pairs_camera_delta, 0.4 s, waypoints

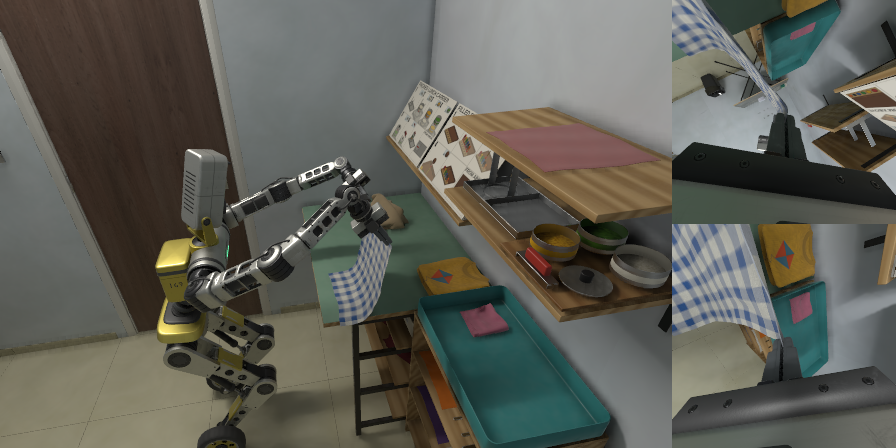R 164 53 1238, 62 66 41, 78 -59 -22, 2. L 119 -93 1484, 44 71 -55, 73 -64 -25, 2. Base. Camera 1826, -5 -85 -53

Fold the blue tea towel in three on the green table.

R: position x=-9 y=-5 z=-5 rotation rx=+0.1 ry=+0.2 rz=-0.2 grip=-2 | L: position x=-9 y=-5 z=-4 rotation rx=+0.0 ry=+0.0 rz=+0.0 grip=-2
